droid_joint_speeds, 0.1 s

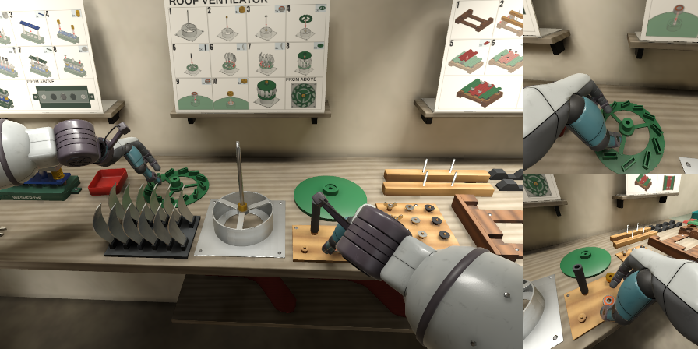R joints 111 63 -83 124 -140 61 -73, 752 -179 44, 24 48 -84, 91 -41 3, 26, tips 21 26 153, 22 90 154, 9 54 93. L joints 118 72 -89 114 45 -57 107, 801 357 60, 35 -40 -85, -76 -65 -1, 29, tips 21 -24 153, 22 -92 155, 8 -54 93. Torso joints 309. Base. Camera 196 -264 574, 75 36 -55, 41 -91 -3

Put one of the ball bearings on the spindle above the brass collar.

[-0.11, -0.03, -0.02, -0.03, -0.14, -0.05, 0.06, 0.78, 0.000, 0.000, 0.000, 0.000, 0.000, 0.000, 0.000, 0.000, 0.000, 0.00, 0.00, 0.00, 0.00, 0.00, 0.00, 0.00, 0.75, 0.000, 0.000, 0.000, 0.000, 0.000, 0.000, 0.000, 0.000, 0.000, 0.000, 0.000, 0.000, 0.00]
